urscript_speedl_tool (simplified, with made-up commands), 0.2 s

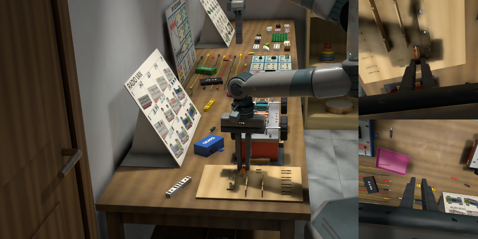R 216 492 2134, 0 100 0, -18 0 -98, 16. L 157 735 1481, 0 100 0, -97 0 25, 13. Base. Camera 760, -2 36 93, 100 6 0

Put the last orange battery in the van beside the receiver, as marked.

right: speedl(in_tool([0.000, 0.000, 0.000, 0.00, 0.00, 0.00]), a=5)
right: rq_move(223)
left: speedl(in_tool([0.000, -0.003, -0.003, 0.00, 0.00, 0.00]), a=5)
left: rq_move(255)
set_base([0.000, 0.000, 0.00])
